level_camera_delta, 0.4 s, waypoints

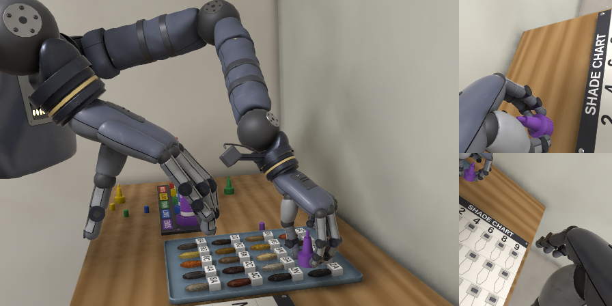R -91 159 482, 0 100 0, 99 0 15, 96, tips 15 -12 123, 21 106 124, 4 106 125, -13 107 122, -28 104 102. L 113 308 737, -1 100 0, -77 -1 64, 22, tips 15 -27 124, 24 -63 125, 5 -64 125, -10 -42 56, -22 -41 52. Base. Camera 395, -1 18 98, 100 5 0

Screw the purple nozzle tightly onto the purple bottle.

R500499501500500500500 L444451554500440499485t503478493i498513496m500511495r500500500l500499499 B500500500
